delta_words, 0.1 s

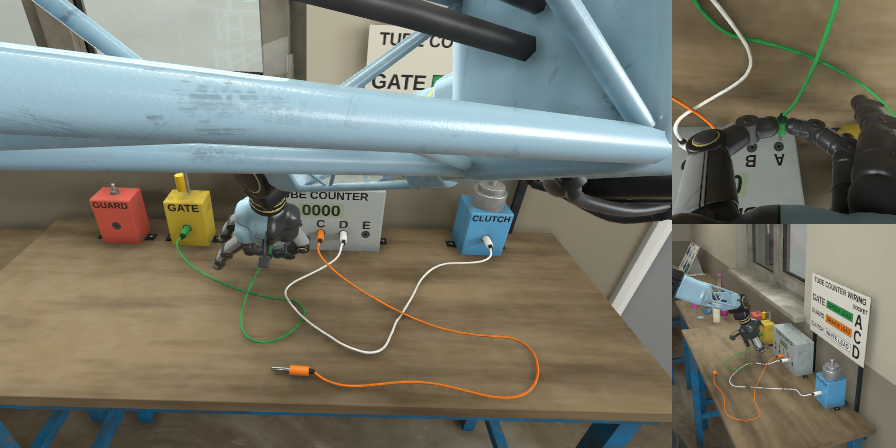R -117 488 641, -10 91 41, -100 -9 -3, 7, tips 0 -18 158, 30 95 176, 0 12 161, -30 96 176. Base. Camera 1342, 2 54 84, 100 -4 0

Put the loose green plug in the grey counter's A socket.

R down 1 away 1 tipaway 0 close 7t500513492i500495502m500480487r500496501 B500500500
